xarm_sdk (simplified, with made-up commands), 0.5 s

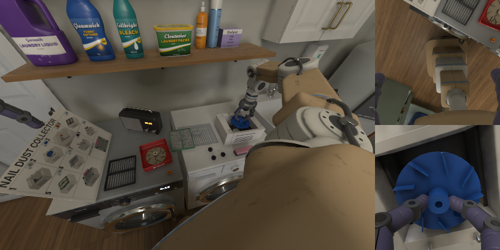R 247 -709 130, 1 0 -100, 79 61 1, 19, tips 0 -17 146, 0 19 146. L 398 95 486, 0 0 -100, 0 -100 0, 126, tips 0 75 146, 0 -74 147. Base. Head -45 44. Camera 73 -62 645, 51 -51 -70, -71 -71 0
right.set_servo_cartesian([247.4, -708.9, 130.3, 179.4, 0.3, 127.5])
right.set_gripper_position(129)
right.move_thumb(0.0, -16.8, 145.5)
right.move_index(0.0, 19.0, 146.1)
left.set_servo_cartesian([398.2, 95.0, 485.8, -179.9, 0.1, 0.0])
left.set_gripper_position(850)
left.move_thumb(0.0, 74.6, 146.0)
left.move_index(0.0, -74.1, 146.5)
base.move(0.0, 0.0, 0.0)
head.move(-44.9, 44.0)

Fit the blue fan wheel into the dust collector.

right.set_servo_cartesian([247.8, -709.2, 81.3, 179.3, 0.5, 127.5])
right.set_gripper_position(28)
right.move_thumb(0.0, -4.4, 140.7)
right.move_index(0.0, 0.7, 139.2)
left.set_servo_cartesian([398.4, 95.1, 485.7, -179.9, 0.2, 0.0])
base.move(-0.1, -0.1, 0.0)
